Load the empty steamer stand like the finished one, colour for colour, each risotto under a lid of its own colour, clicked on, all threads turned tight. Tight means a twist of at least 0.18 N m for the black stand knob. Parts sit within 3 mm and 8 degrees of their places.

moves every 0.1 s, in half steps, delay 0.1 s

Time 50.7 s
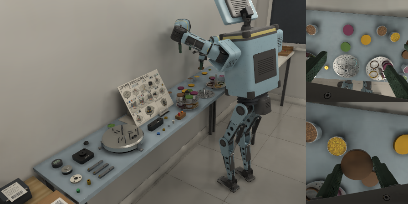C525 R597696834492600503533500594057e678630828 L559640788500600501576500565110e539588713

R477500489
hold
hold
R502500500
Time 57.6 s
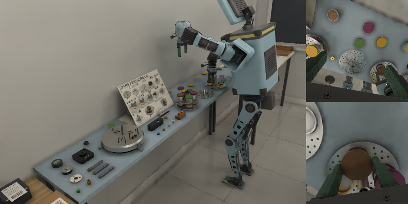C525 R611710783491600499485500599059e660637844 L551640764500600500553500585110e553589687

R500498500
hold
hold
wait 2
R500482502
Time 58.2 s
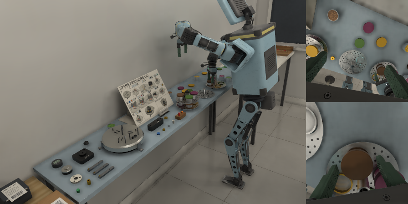C525 R611710783491600499485500599072e660637844 L551640764500600501553500585110e553589687

R500460504e500470506
R501438514500502500500e507456512
R501428526500506498500e517454517
R500438546500512498500e531460524
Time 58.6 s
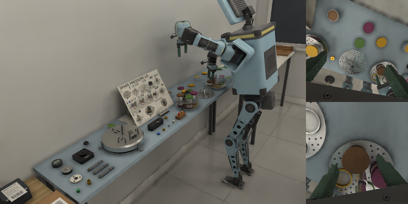C525 R611700785491600499486500599072e662629846 L551640764500600501553500585110e553589687

R501454562500516500500
R504478584500520500500
R505498602500524500504
R504514612500526500500
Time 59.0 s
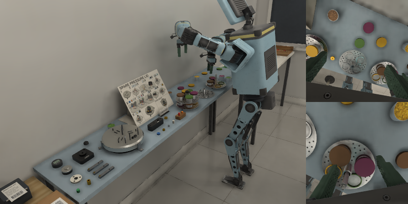C525 R611692797491600500497500600072e670625851 L551640764500600501553500585110e553588687

R504522614500528500500
R506524614500528500500
R506524616500528500500e549504516
R504524616502528500500e541502512
